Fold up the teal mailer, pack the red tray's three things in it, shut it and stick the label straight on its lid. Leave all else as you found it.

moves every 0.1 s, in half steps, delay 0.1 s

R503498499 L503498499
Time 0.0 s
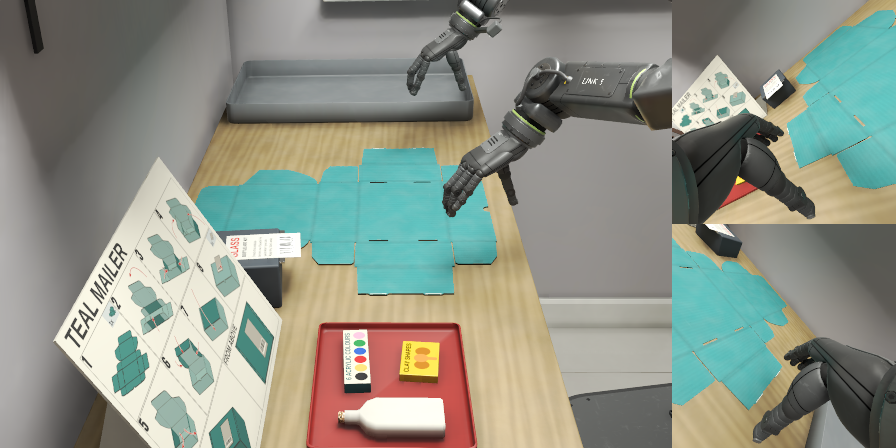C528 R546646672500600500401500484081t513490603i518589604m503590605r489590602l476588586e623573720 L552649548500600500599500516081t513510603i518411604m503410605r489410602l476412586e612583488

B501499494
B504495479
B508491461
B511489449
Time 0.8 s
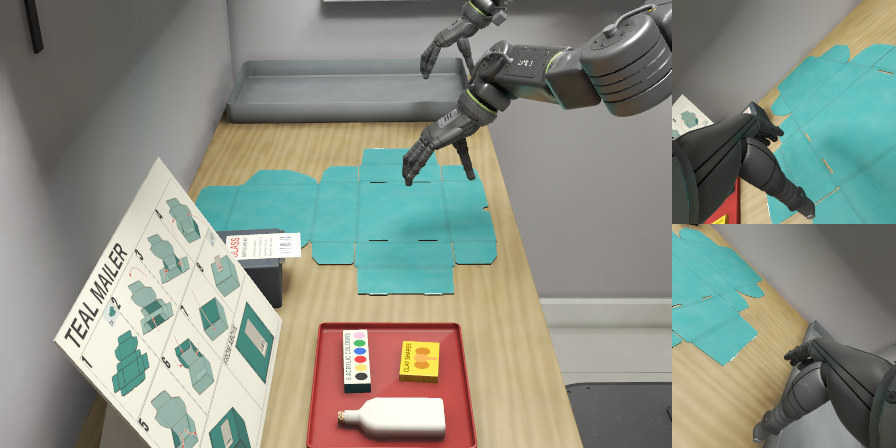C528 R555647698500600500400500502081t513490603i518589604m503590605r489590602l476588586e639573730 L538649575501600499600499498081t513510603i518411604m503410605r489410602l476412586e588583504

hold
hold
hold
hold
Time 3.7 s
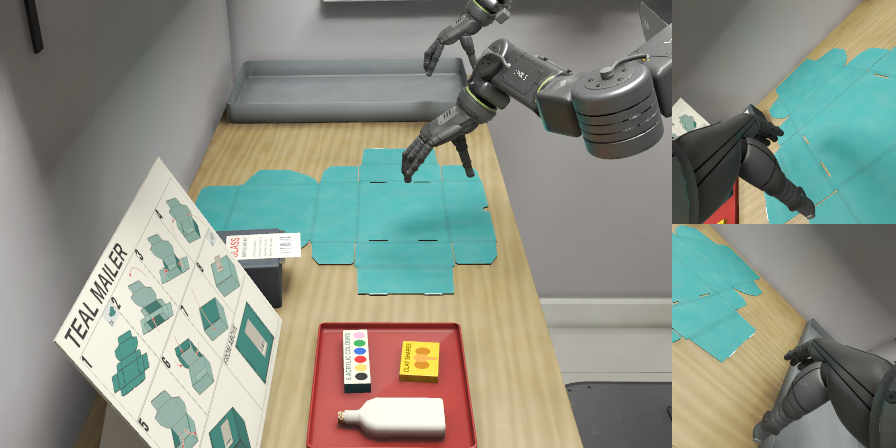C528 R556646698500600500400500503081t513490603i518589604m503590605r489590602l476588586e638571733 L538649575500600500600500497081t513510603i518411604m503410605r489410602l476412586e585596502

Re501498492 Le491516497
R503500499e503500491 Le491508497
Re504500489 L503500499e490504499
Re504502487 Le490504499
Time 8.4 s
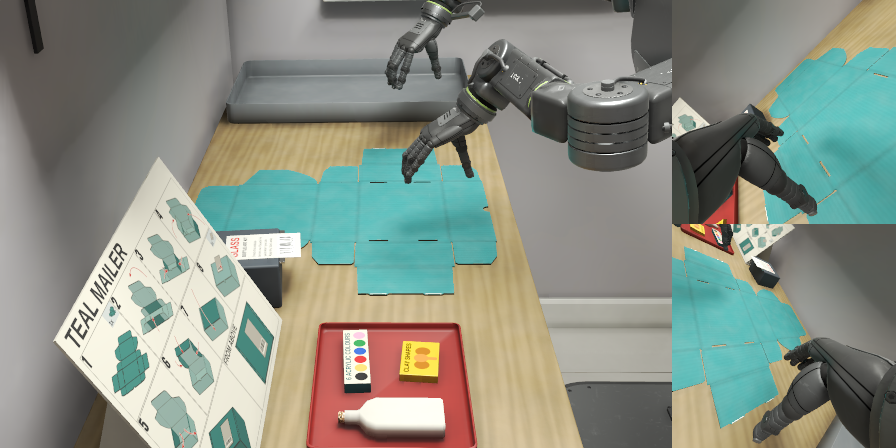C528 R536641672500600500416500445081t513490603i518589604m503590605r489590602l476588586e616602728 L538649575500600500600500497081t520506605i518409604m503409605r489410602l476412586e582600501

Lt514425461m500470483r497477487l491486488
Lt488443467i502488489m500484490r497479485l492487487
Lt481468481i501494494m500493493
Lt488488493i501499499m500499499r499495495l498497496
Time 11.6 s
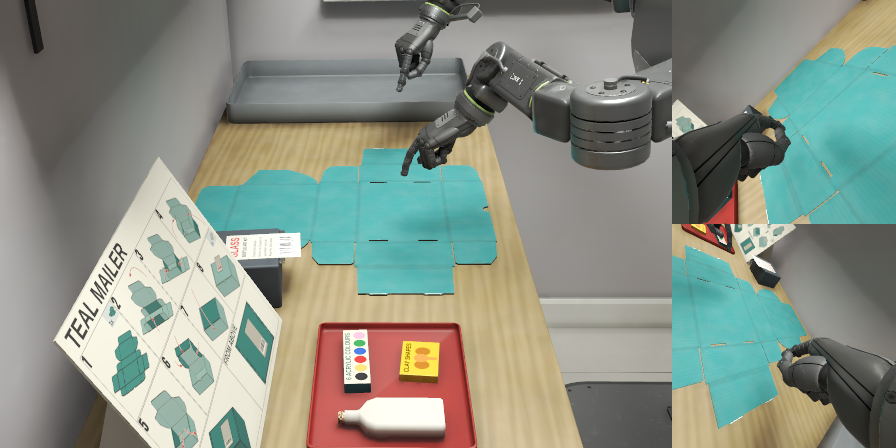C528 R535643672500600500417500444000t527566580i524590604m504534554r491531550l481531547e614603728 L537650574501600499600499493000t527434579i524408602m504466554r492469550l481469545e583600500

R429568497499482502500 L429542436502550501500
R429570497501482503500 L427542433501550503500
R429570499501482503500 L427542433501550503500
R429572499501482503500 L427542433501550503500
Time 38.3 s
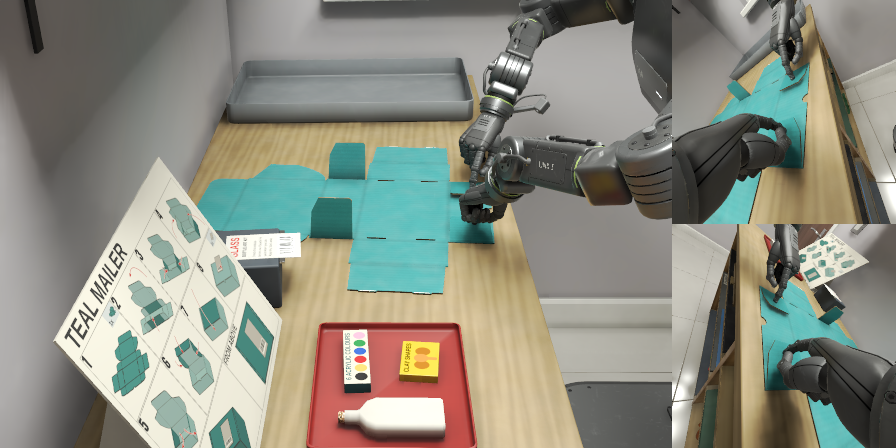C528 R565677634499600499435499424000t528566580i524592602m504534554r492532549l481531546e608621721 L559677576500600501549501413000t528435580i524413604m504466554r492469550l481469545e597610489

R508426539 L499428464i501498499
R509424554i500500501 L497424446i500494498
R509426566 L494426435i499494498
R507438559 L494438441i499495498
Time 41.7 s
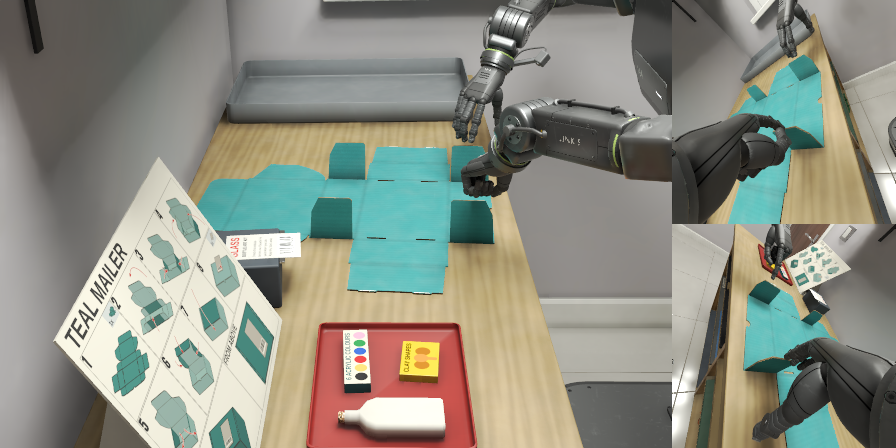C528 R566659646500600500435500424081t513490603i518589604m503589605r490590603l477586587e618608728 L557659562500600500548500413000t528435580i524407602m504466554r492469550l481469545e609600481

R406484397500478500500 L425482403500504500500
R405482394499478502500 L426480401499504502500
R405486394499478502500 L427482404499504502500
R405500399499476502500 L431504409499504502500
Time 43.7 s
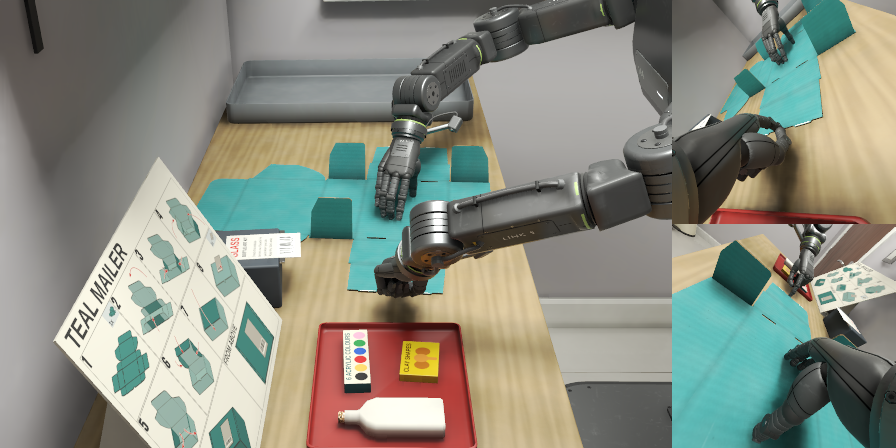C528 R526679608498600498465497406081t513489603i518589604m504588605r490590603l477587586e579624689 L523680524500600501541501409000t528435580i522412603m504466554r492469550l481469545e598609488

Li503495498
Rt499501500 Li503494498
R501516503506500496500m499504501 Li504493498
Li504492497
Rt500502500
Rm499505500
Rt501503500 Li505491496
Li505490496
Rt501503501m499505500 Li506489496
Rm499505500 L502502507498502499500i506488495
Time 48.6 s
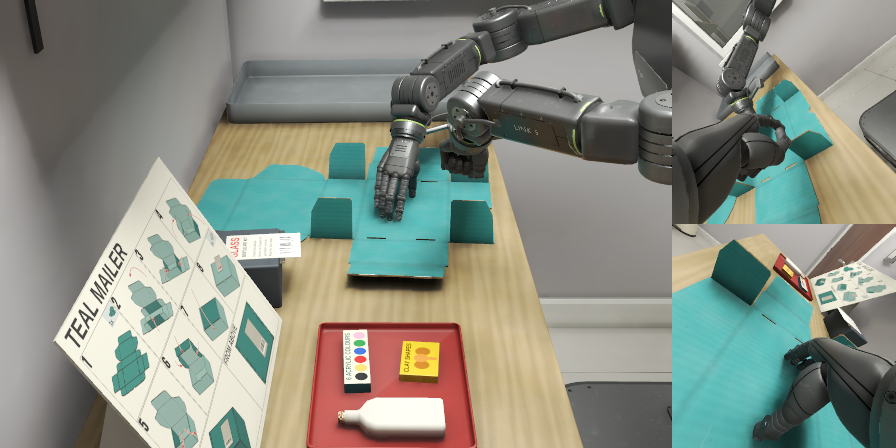C528 R526679608498600498465498406081t513490603i518589604m503590604r490590603l477587586e579624688 L549650563500600500507500400000t528435580i525408601m504466554r492469550l481469545e599598487

Rt499503500
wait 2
Rm501487502
Rm501488502
Rm501489502
hold
Rt500501500m500490502
hold
Rm500491502
hold
Rt500501501m500492503
hold
Rm500493502
hold
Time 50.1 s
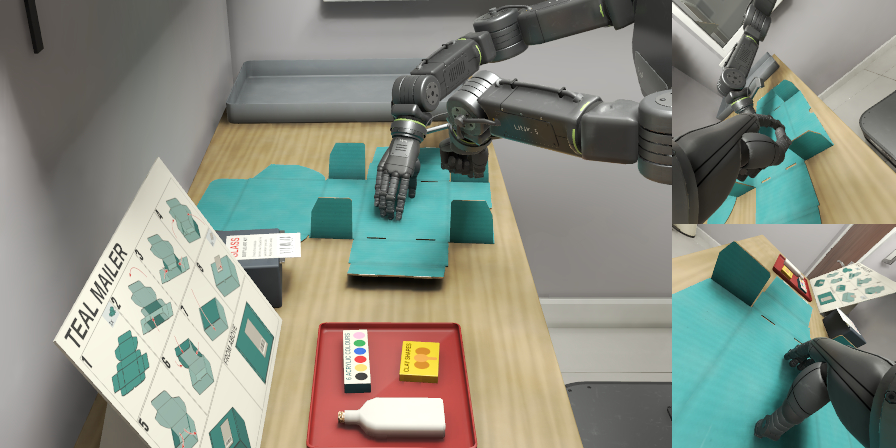C528 R526678608498600498465497406081t513493603i518589604m504587606r490590603l477587586e579624689 L549650563500600500507500400000t528435580i525408601m504466554r492469550l481469545e598598487

Rt501501500m500494502
Rm500494502
Rm500495502
hold
Rm500495501
hold
Rm500496501
Lt499508509i499501501m500501506
Rm500497501 Lt496527521i497502502m500497526r500499501l501500501
Lt491557525i496505503m500477545r500499503l501499502
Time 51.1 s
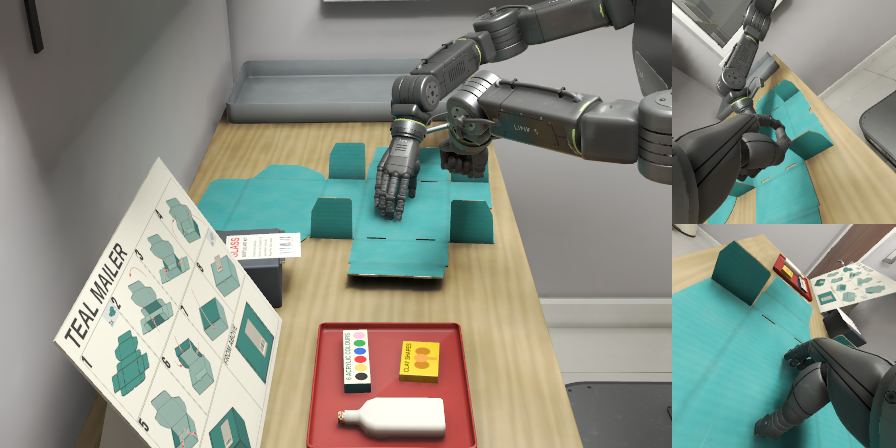C528 R526678608498600498465498406081t513493603i518589604m504588605r490590603l477587586e579624689 L549650563500600500507500400000t528436581i524408602m504467555r492469550l481469545e598598487

Lt488564516i496503503m501450544r500498505l501500502
Rm499498501 Lt488549504m501452526r500499503l500499503
Rm499498502 Lt492528497i499500500m501468507
Lm501483500r500500501l500499502
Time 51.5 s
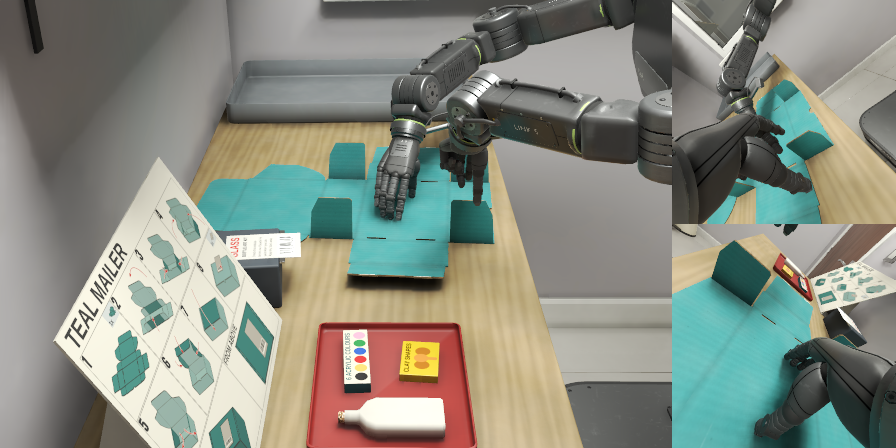C528 R526678608498600499465498406081t513493603i518589604m504588605r490590603l477587586e579624688 L549650563500600500507500400067t517499606i520411604m505427606r492467554l482468548e598598487

Lr500499502
hold
Rm500499501
hold
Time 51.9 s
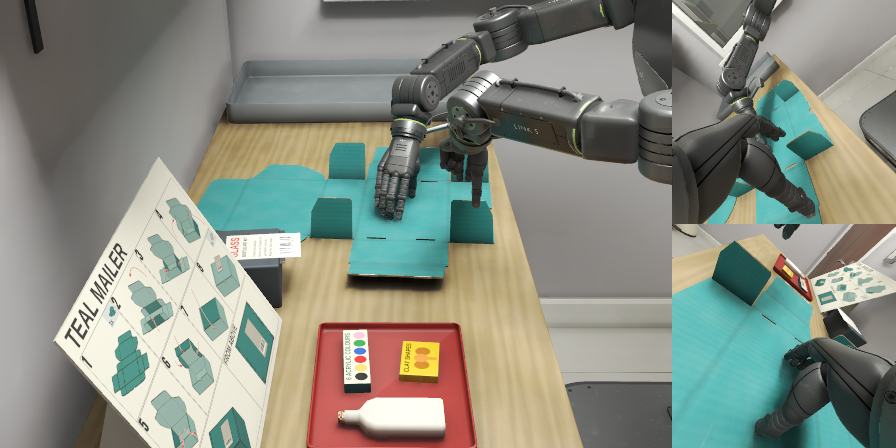C528 R526678608498600498465498406081t513494603i518589604m503588605r490590603l477587586e579624689 L549650564500600500507500400081t513510603i520414605m506410606r492466555l482467550e598598487

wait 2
Rm499500501 L508506513501502504500t500492501i500502500m500504499e497496501
Rt501500500 L515510524500504506500t500486501i500508500m500510499e494498504
L521512532499504510500t500485501i500509500m500511500e492496506
L524514535499506510500t500487500m500513500
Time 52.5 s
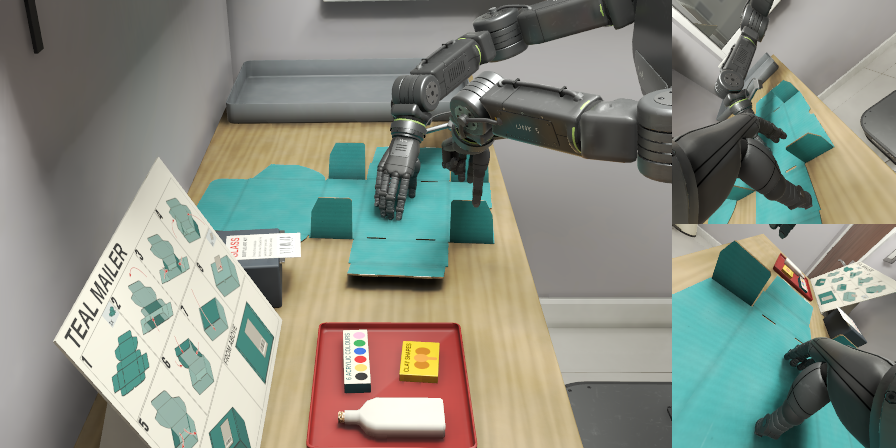C528 R526678608498600499465498406081t513494603i518589604m503589605r490590603l477587586e579624689 L551651566498600500506500400069t513501604i519420607m506417605r492466556l482467550e598598487

L523516537501506511500t500487500i501508499m500512500
Rm499501501 L523516537501506511500t500486500i500510500m500512500
Rt502500500 L522520535501506511500t500488500i500510500m500512500
L520522534501504511500t500496500i500511500m500512500
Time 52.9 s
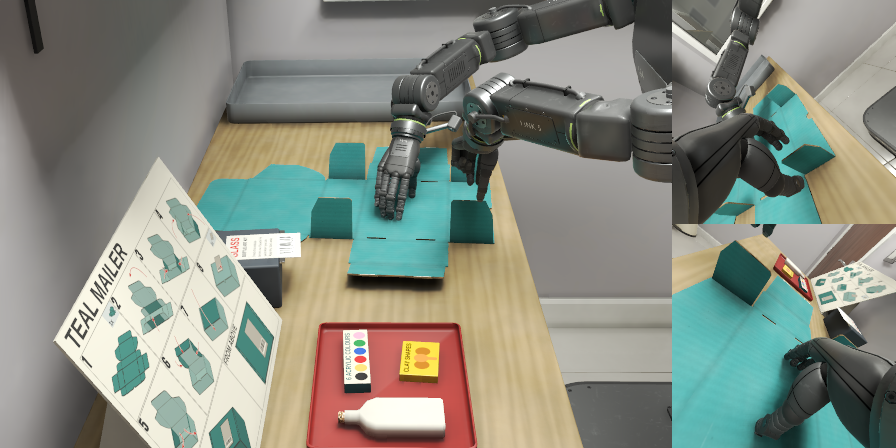C528 R526678608498600499465498406081t513494603i518589604m503589605r490590603l477587586e579624688 L554654571492600500503500400041t513485605i520431606m506432605r492466556l482467550e597598488

L518526529501504509500t500497500m500505500
L515528524500504506500t500498500i500506500m500505500
Rm499502501 L511530518t500496499i500503499m500502499
L509532511t501484496i499508498m499509498r500500498l500500499
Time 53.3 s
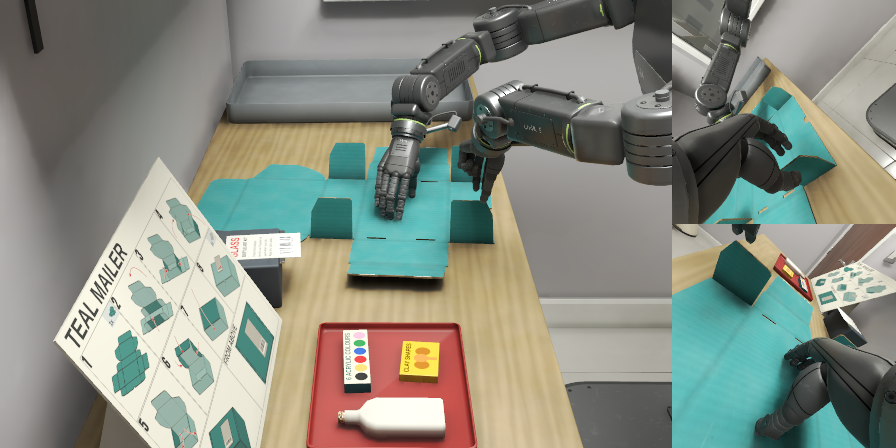C528 R526678608498600499465498406081t513494603i518589604m503589605r490590603l477587586e579624688 L557658576487599500501500400027t513480605i520441606m506441605r492466556l482467550e595600489

L504530506501500503500t500498500i500502500m500501500r500500499l501500500
L503528503t501490498i499506499m500505499r500500499l500500499
L502524501t499508502i501497501m500497501r500500501l500500501
L500520500500500500500
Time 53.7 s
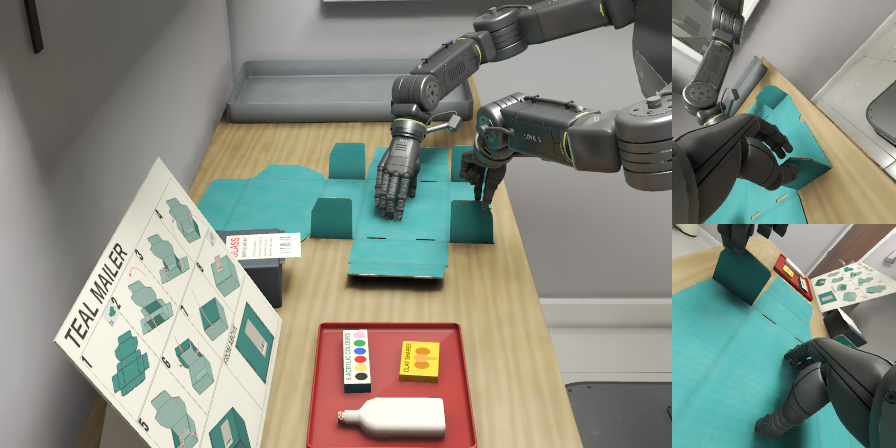C528 R526678608498600499465498406081t513494603i518589604m503589605r490590603l477587586e579624688 L557663577486599500500500400013t513471603i519446605m505446604r492466554l482467549e594602490

L500520500
Rm499502501 L500518500i500499500
L500516500t500501500
Rm499503501 L499512502
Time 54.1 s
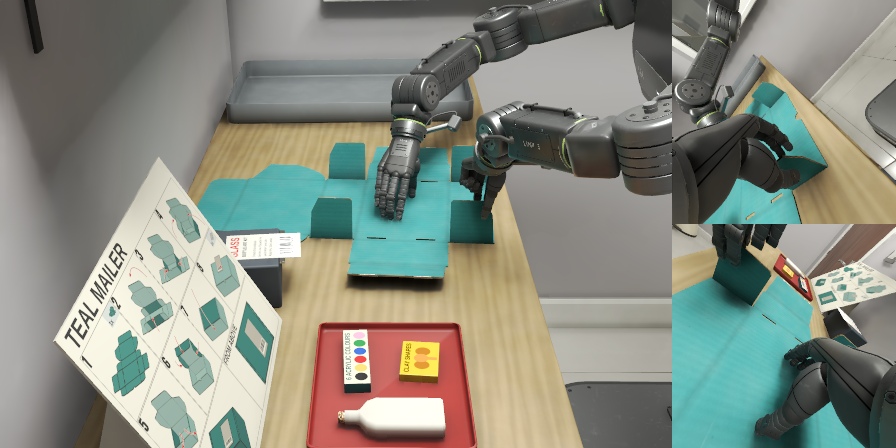C528 R526678608498600498465498406081t513494603i518589604m503589605r490590603l477587586e579624689 L557665577486599500500500400024t512479605i520442605m505443605r492466555l482467550e594603490

L499508502
Rt502500501
L500502500
hold
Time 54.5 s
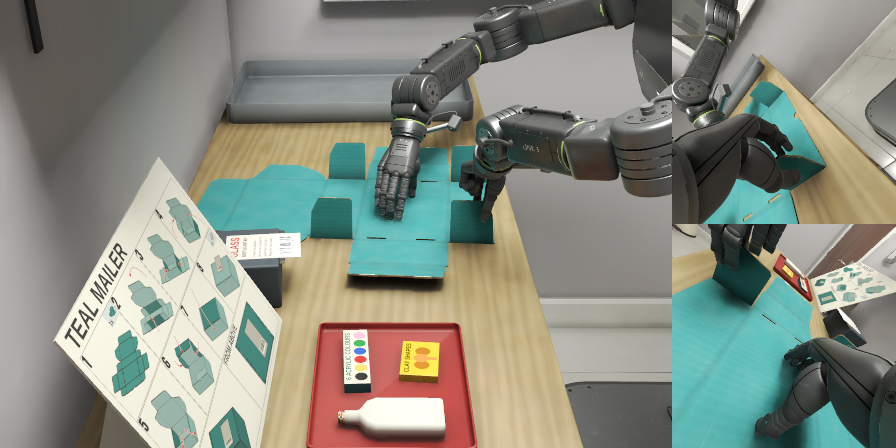C528 R526678608498600498465498406081t513494604i518589604m503589606r490590603l477587586e579624689 L557667577486599500500500400024t512479604i520443605m505443605r492466555l482467550e594604490

Rt502499499
hold
Rm499504500
Rt502500500
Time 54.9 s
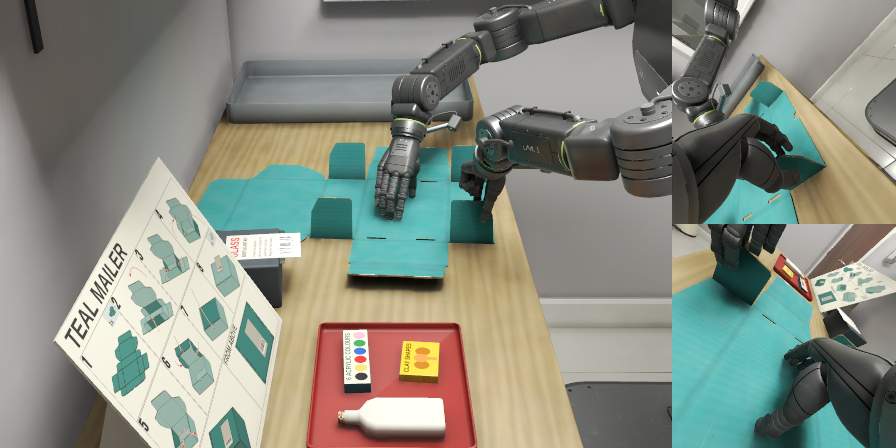C528 R526678608498600498465498406081t513494603i518589604m504589606r490590603l477587586e579624689 L557667577486599500500500400024t512479604i520443605m505443605r492466555l482467550e594604490

L499500497
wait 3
Lt500498500i500501500m500501500
Lt500495500i500504500m500504500
hold
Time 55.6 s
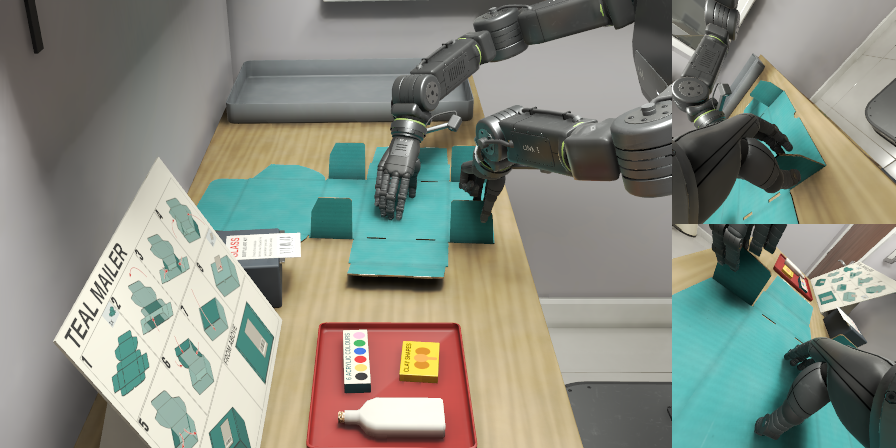C528 R526678608498600498465498406081t513494603i518589604m504590605r490590603l477587586e579624689 L557667577486599500500500400023t512479604i520443605m505443605r492466555l482467550e594604490

Lt500495500i500505500m500504500
Lt500496500i500505500m500504500
Lt500496500i500505500m500504500
Rm498504499 Lt500496500i500505500m500505500
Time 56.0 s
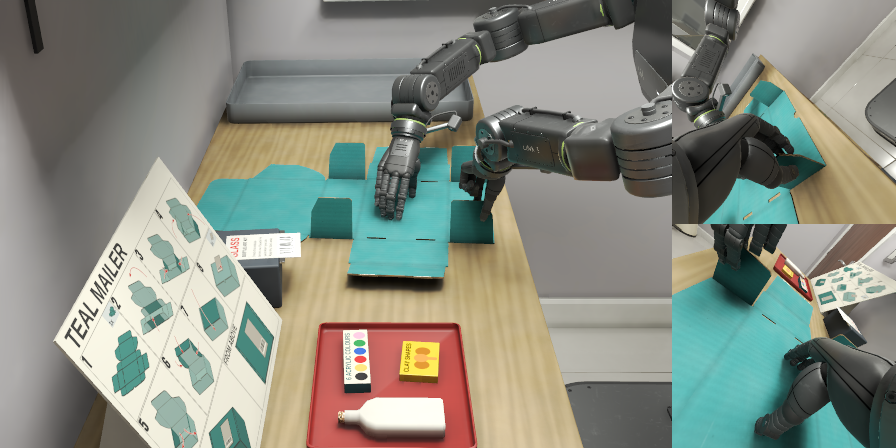C528 R526678608498600498465498406081t514494603i518589604m504590605r490590603l477587586e579624689 L557667577486599500500500400012t512473604i520448605m505448605r492466555l482467550e594604490

Lt500496500i500505500m500505500
Lt500496500i500505500m500505500
Lt500495500i500505500m500505500
Rm499502501 Lt500497500m500501500
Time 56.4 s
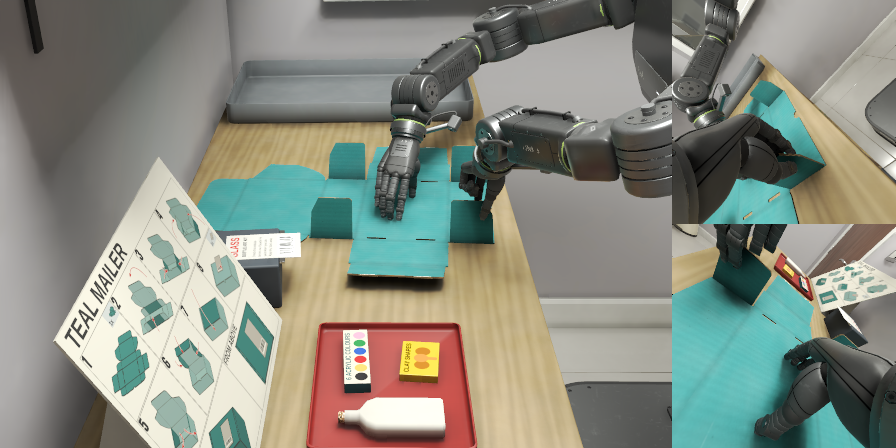C528 R526678608499600499465499406081t513494603i518589604m503591604r490590603l477587586e578624688 L557667577486599500500500400002t513469605i520454606m505453605r492466555l482467550e594604490

Lt501494498i499502499m500502499l501500499
Lt501489495i498504497m500504497r500500498l501500498
Rm499501501 Lt502485494i498506497m500507496
Lt502486494r500500497l501500498
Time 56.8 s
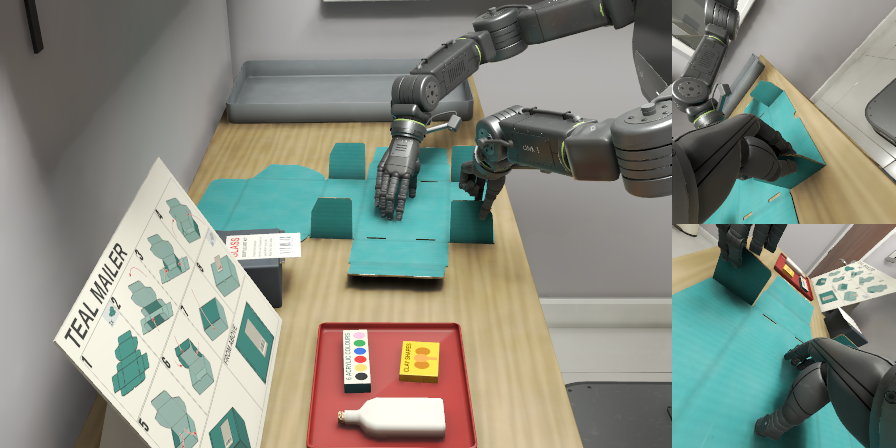C528 R526678608498600499465499406081t513494603i518589604m503591605r490590603l477587586e578624688 L557667577486599500500500400000t512467605i520456605m505454605r492466555l482467549e594604490

L493492502499502497500t502486495i499507498m499507497l501500498
Rm500501501 L480484502498504493500r500500498
Rm500500501 L465476503500506487500i498507497m499508496r500500498l500500498
L450472504500506481500r500500498l500500498e465488528
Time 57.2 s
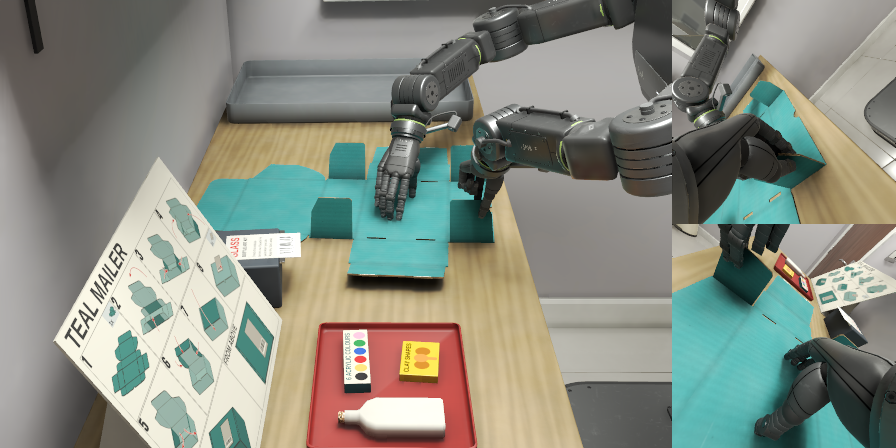C528 R526678608498600499465498406081t513494603i518589604m503591605r490590603l477587586e579624688 L557667577487599500500500400000t512466604i520456605m506454605r492466552l483467547e593604491

L437472506499508478500e455492540
L425476509499508477500r500500498l500500498e447494550
Rm501499501 L420486511499510477500
L418496511499510477500
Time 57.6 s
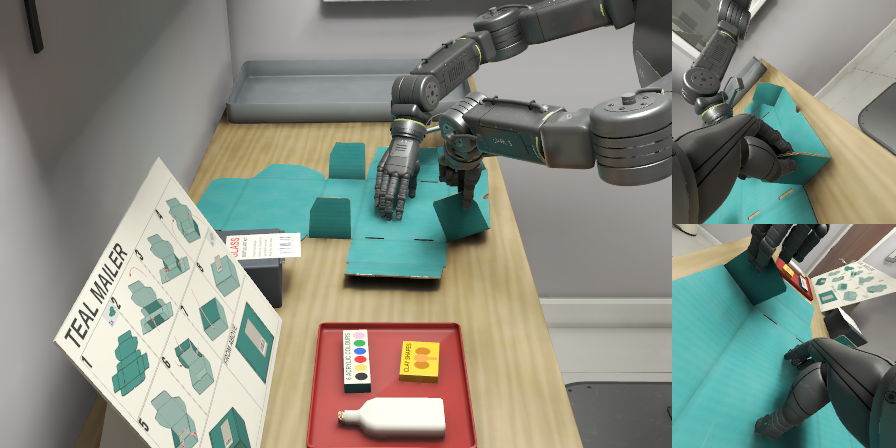C528 R526678608498600499465499406081t513494603i518589604m502592605r490590603l477587586e578624688 L548662577499600500495500400000t514467604i519456605m506455605r492466550l483467545e587602496

Rm502498501 L420510511499510478500t499486494i499506498r500499498l500499499
Rm502497502 L427520509499508478500
Rm503497502 L436528508498508480500
L447532507498508482500
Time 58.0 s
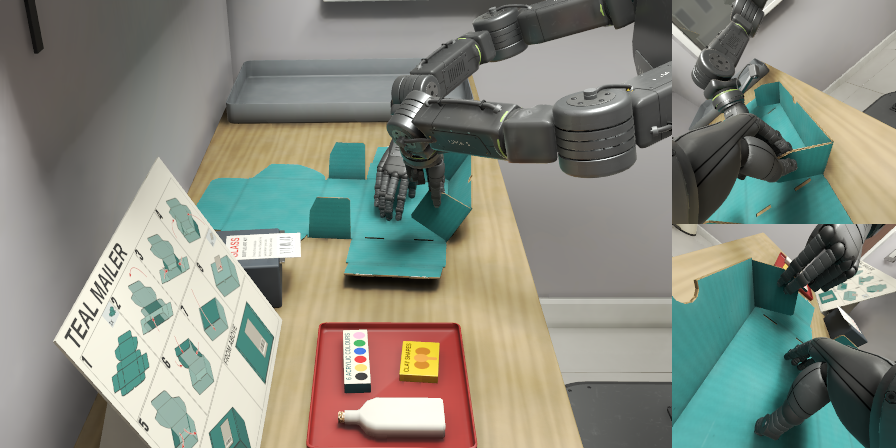C528 R526678608498600499465499406081t513494603i518589604m502592605r490590603l477587586e578624688 L536663579512599499490500401000t514466604i520456605m506454605r492466548l482466543e578605507

Rm503496502 L458532507497506484500t499487495r499499499l500499500
L466528506497502489500
Rt501500500 L478520503498500493500
Rm502495501 L489512501
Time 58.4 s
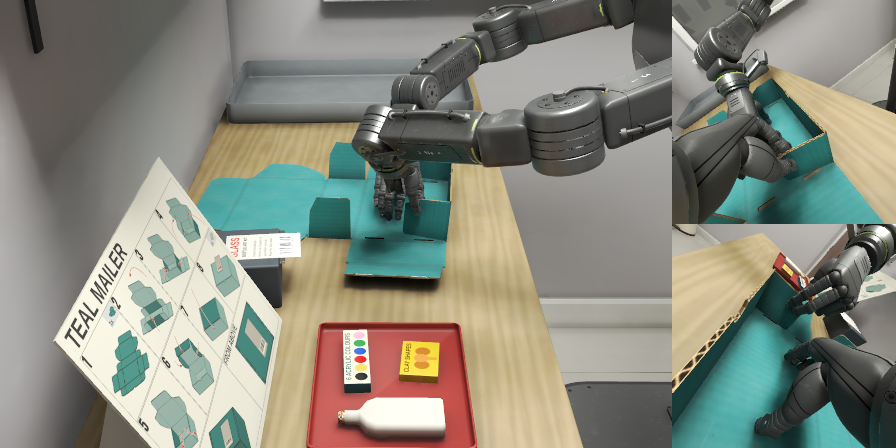C528 R526678608498600499465498406081t514494603i518589604m503592605r490590603l477587586e579624688 L529667580522597497486501401000t514466604i520456605m506454605r491465547l482466543e572609517

L509494499500498506500
Rm503494501 L527478496502496513500e519478456
L531476496502496513500
Rm503494502 L522482497
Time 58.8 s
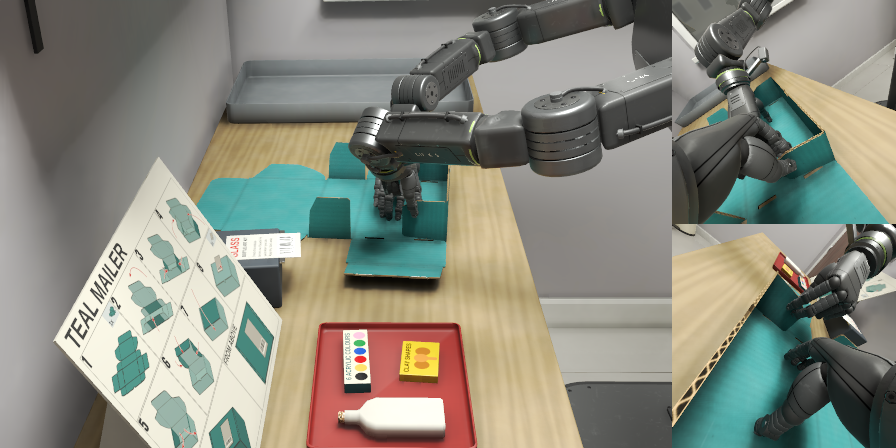C528 R526678608498600499465498406081t514494603i518589604m503591605r490590603l477587586e578624688 L529667580521598498487500401000t513466604i520456605m506454605r491465547l482465543e573609516

Rt500501500
Rm503493502 L504498501499500502500
hold
hold
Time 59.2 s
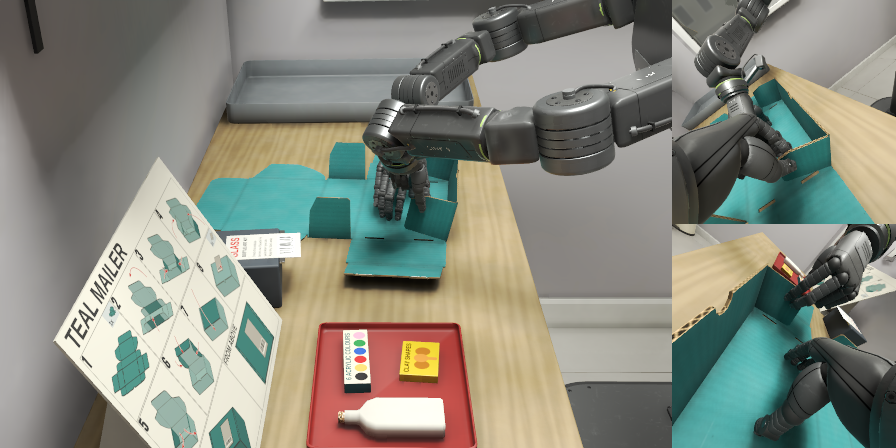C528 R526678608498600499464498407081t514494603i518589604m503591605r490590603l477587586e579624688 L532665579517598498488500401000t513466604i520456605m506455605r491465547l482465543e575606512

Rm503492502
hold
Rt500501501m503491502
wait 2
Rt499501500m503491502
Lt500491497i499503498m499505497r500499500
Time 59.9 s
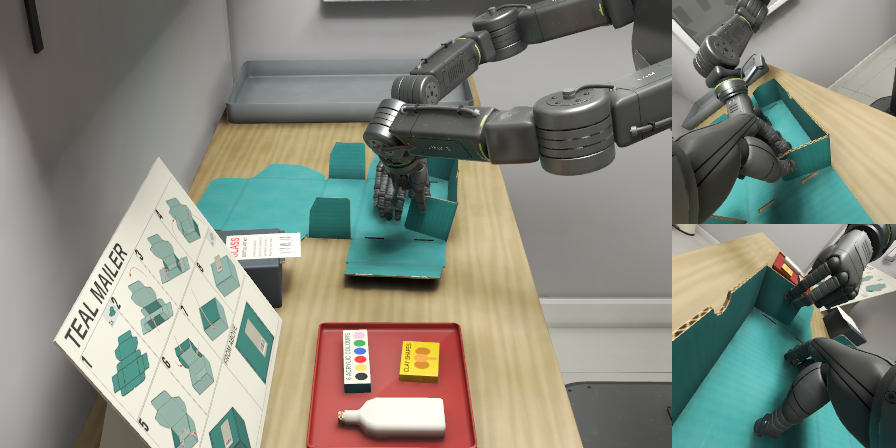C528 R526678608498600499464498407081t514493603i518589604m503591605r490590603l477587586e578624688 L532665579517599498488500401000t513466604i520456605m506455605r491465547l482465543e575606512

Lt500498500i500501500m500501500r500499500
Rm503490502 Lt500501500i500499500m500499500r500501500
Lt500501500i500499500m500499500r500501500
L500500500t500502500i500498500m500498500
Lt500502500i500497500m500497500
Lt500507500i500492500m500493500r500500501l500500501
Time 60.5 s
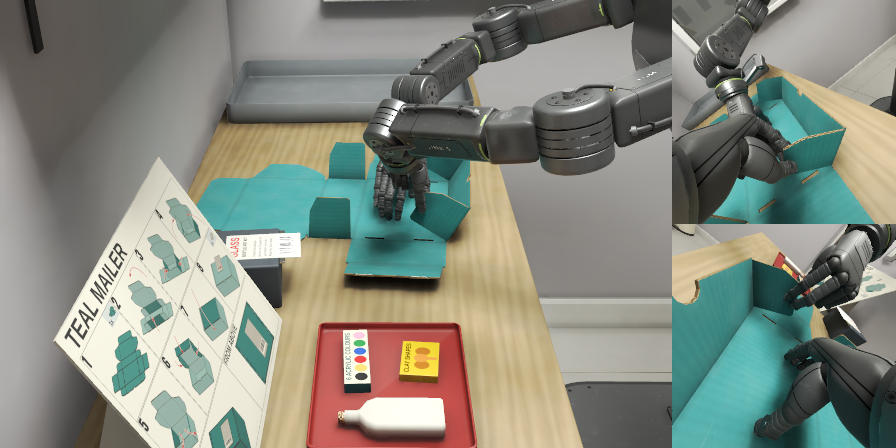C528 R526678608498600499464498407081t514493603i518589604m503591605r490590603l477587586e579624688 L532665579517599498488500401003t513469605i520454606m506453605r491465547l482465543e575606512

Rm504489502 Lt500510500i500489500m500490500l500501503
Lm499492500r500501505l500501502
Rt498501500 Lr500501504l501501504
Ll500500503
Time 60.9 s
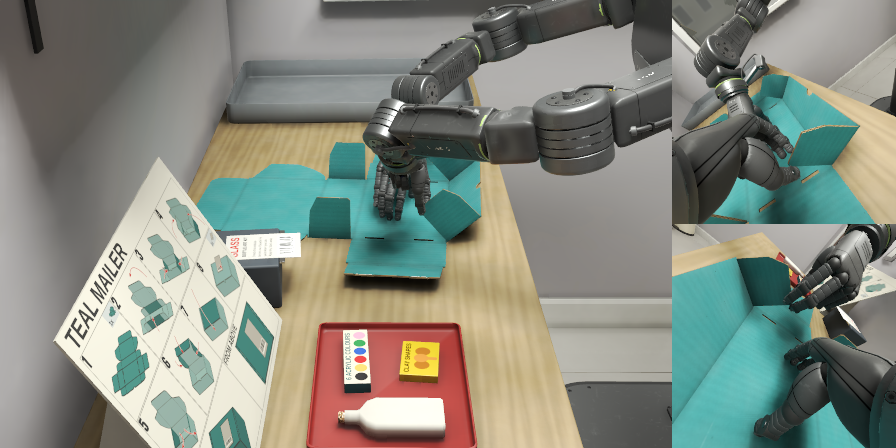C528 R526678608498600499464498407081t514493603i518589604m504590605r490590603l477587586e579624688 L532665579517599498488500401021t513477605i520444606m506444605r492466549l482466545e575606512

Lr500500502
Rm501492502 L489500503501498503500r500500502
Rm500493503 L447504506501496511500l500500501
Rm500494503 L404508508502492520500r500500502
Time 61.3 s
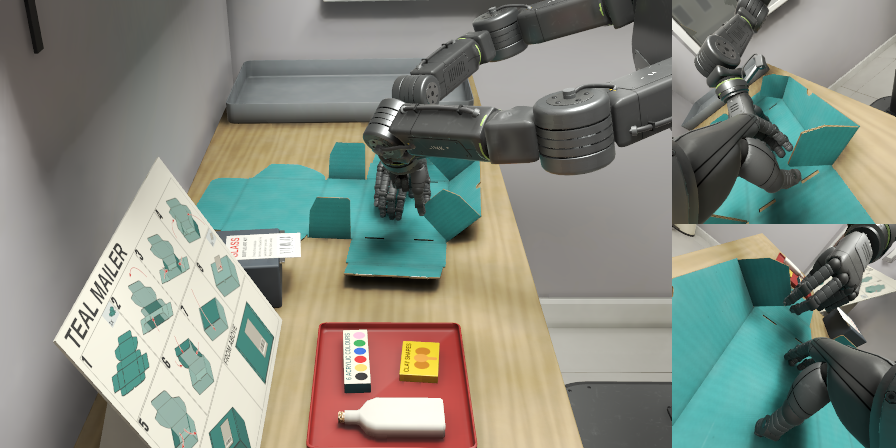C528 R526678608498600498465498407081t513493603i518589604m506587605r490590603l477587586e579624688 L532665579517599498488500401024t513479605i520443606m505442605r492466553l481466548e575606512

Rm500495502 L374510510501490528500r500500502
Rt500501500m499496502 L361510512502490530500l501500501e463510591
L358508514502490532500
Rm499497502 L364506515502490532500
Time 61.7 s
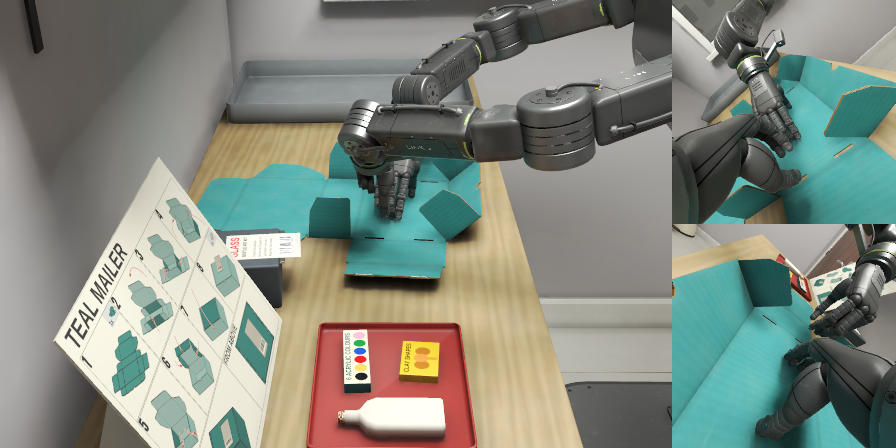C528 R526678608498600498465497406081t512494603i518589604m506587606r490590603l477587586e579624689 L514666581505600500492500400024t513479605i520443606m505442605r492466555l482466549e570608522

Rm498497502 L388504513500490525500l500501501
Rm498498501 L414504511499492521500
Rt501500500 L439504507499494516500e490504644
Rm497499501 Le497502617
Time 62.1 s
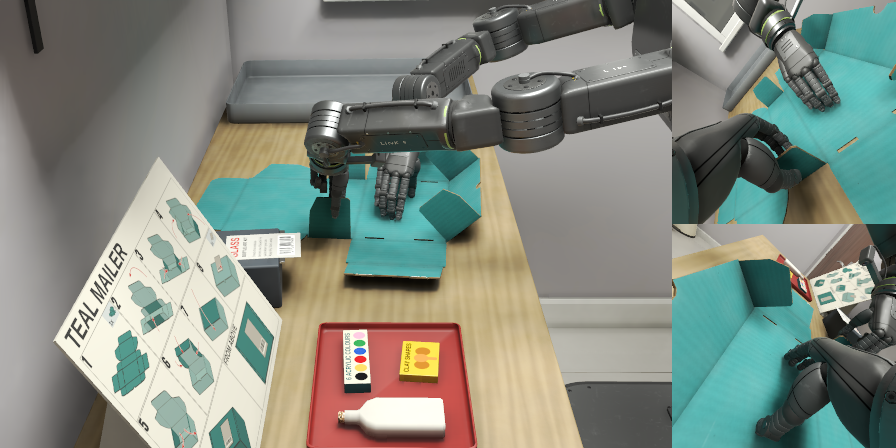C528 R526678608498600498465497406081t512494603i518589604m505587606r490590603l477587586e579624689 L494667583491600501497500400024t513479605i520443606m505442605r492466556l482467550e565610541

hold
Rm497500502
hold
Rt502500500m497500501 L502500501
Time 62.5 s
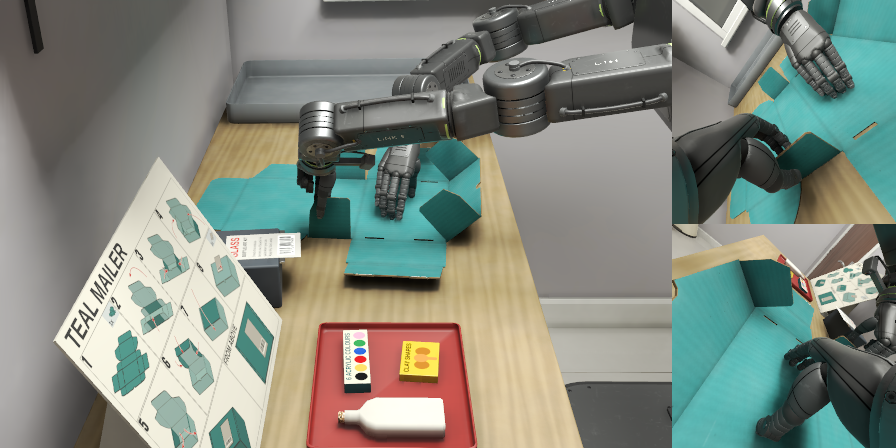C528 R526678608498600498465498406081t512494603i518589604m505588605r490590603l477587586e579624689 L490667583487599500499500400024t513479605i520443606m505442605r492466556l482467550e564610556

Rt502500501m496500501
Rm496501501
hold
Rm496502501 Lt499498500i500502500m500501500
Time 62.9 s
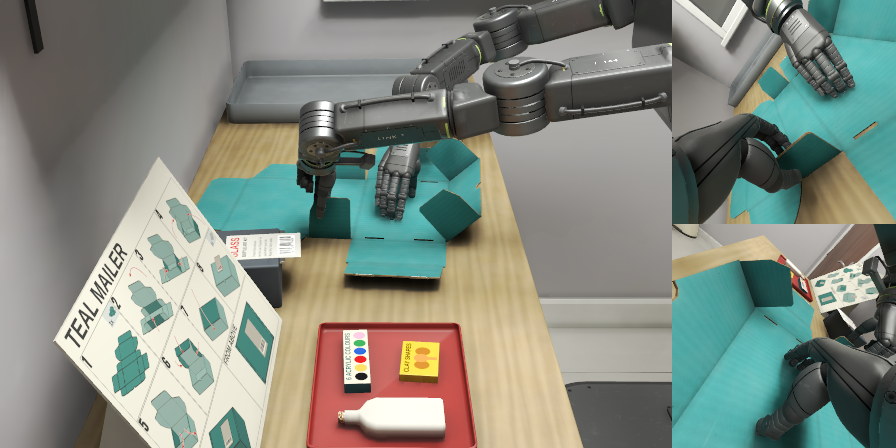C528 R526678608498600498466498406081t512494603i518589604m504588606r490590603l477587586e579624689 L490667584486599500499500400024t513479605i520443606m505442605r492466556l482467550e564610556

Rt503500500 Lt499495500i500506500m500505500
Rm496503500 Lt500495500i500506500
Rt503499499 Lt500495500i500506500m500505500
Rt503499500m495503500 Lt500495500i500507500m500505500
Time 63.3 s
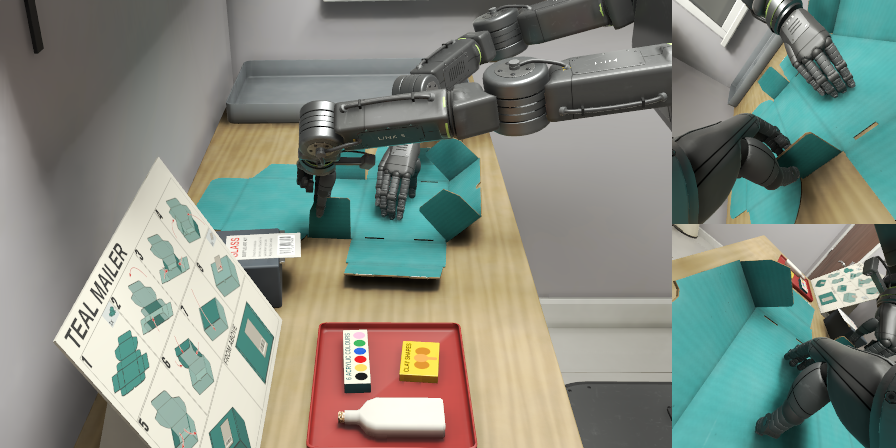C528 R526678608498600498466498406081t513495603i518589604m503589606r490590603l477587586e579624689 L490667584486599500499500400015t513475605i520448606m505446605r492466556l482467550e564610556

Lt500495500i500506500m500505500
Rm497502501 Lt500495500i500507500m500505500
Lt500495500i499506499m500505500
Rm499501501 Lt500495500m500505500
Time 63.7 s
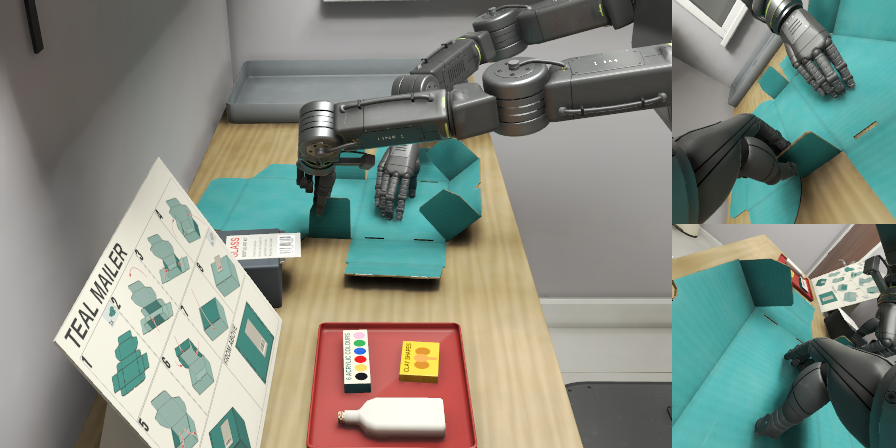C528 R526678608498600499466498406081t513494603i518589604m501590605r490590603l477587586e579624688 L490667584486599500499500400003t513469605i521455606m505452605r492466556l482467550e564610556

L501496498501500503500e498500463
L506490496501500504500t501491497i499505498m500503498r500500499l501500499
Rm500501501 L519484494502502507500t501484493i498509497m499506496r500500497l501500498
Rt503499500m500500501 L534478492501502511500t502480491i497511496m499508495
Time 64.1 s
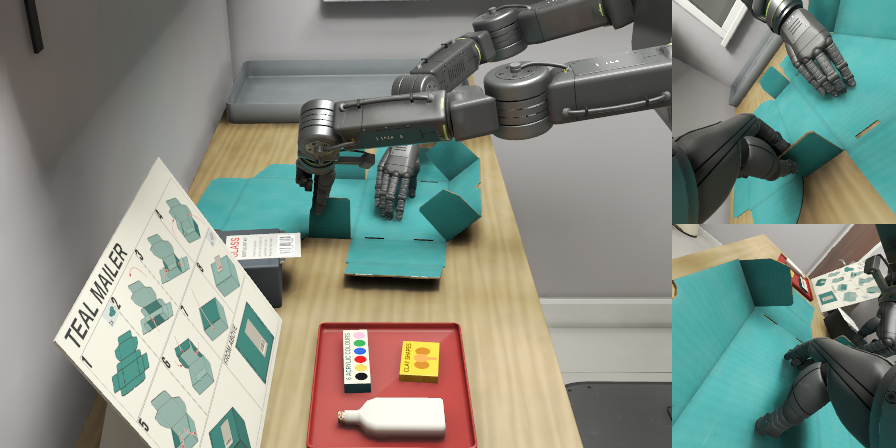C528 R526678608498600499465498406081t513495603i518589604m502590605r490590603l477587586e579624688 L489666583485599500499499400000t513468605i520457606m506455606r492466555l482467550e564610551

L546472494501504515500l501500498
L557472494502504518500t502480491i496511495m500509495r500500498l501500498
L563478494502504518500m500508496r500500498
Rm499500500 L568482491502504520500r500500498l500500498
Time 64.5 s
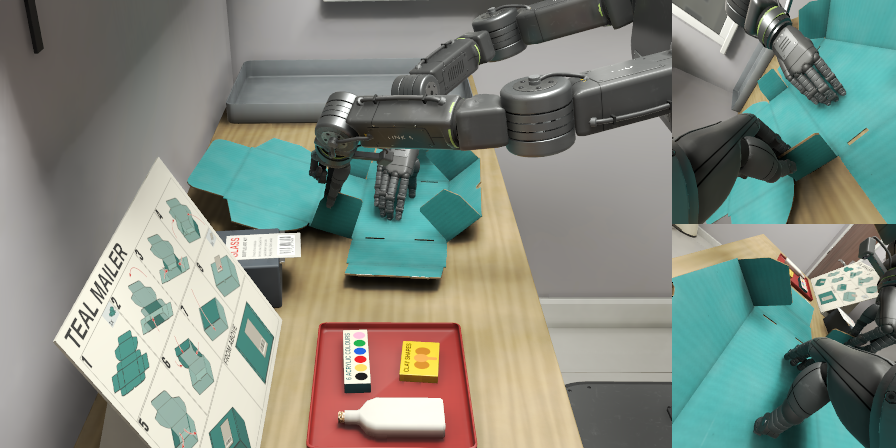C528 R526678608498600499465498406081t514494603i518589604m503590605r490590603l477587586e579624689 L495663582477597500497499400000t512467604i518457606m506456604r492466552l483467547e567607529

Rt501500499 L570490492502504520500
L570498492502506520500i499512495m498507497r500500498l500500498
Rt501501500 L568506493502506518500
L563514494502506518500
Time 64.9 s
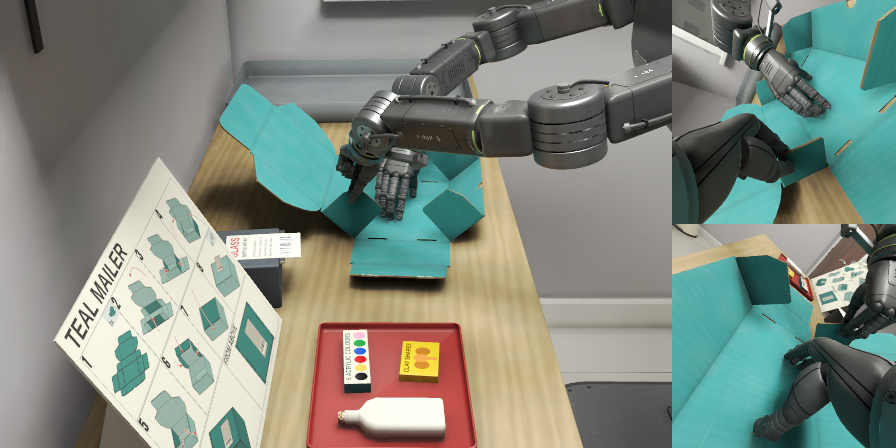C528 R526678608499600499466498406081t515493603i518589604m504591604r490590603l477587586e579624689 L504661581467594501495499400000t510467604i516457606m506456604r492467551l482467546e573605514

L559522494503504516500t506480492i501514494r500499498l500499499
Rm497498502 L554528495501504515500
L546532496502504513500
Rt501501500 L537532498501504511500i496510496m500505498r500499499l500499499
